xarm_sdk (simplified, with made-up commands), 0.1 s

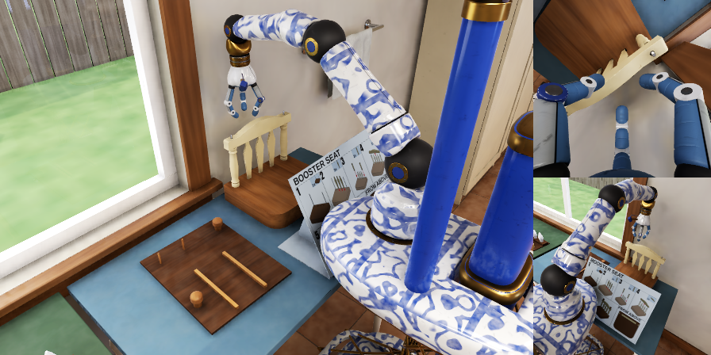R 635 -48 319, -3 -1 -100, 94 34 -3, 50, tips 0 -33 146, 28 16 147, -28 16 146. Base. Camera -248 779 867, 58 -60 -55, -73 -68 -3
arm.set_servo_cartesian([635.3, -47.9, 318.6, -178.2, 0.2, 110.1])
arm.set_gripper_position(296)
arm.move_thumb(0.0, -33.1, 146.5)
arm.move_index(28.3, 16.4, 146.5)
arm.move_middle(-28.2, 16.1, 146.4)
base.move(0.0, 0.0, 0.0)

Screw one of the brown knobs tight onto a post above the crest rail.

arm.set_servo_cartesian([624.9, 5.3, 317.4, -178.4, -0.3, 124.4])
arm.set_gripper_position(295)
arm.move_thumb(0.0, -33.6, 146.5)
arm.move_index(28.5, 16.4, 146.5)
arm.move_middle(-28.5, 16.0, 146.4)
base.move(-0.1, 0.1, 0.0)
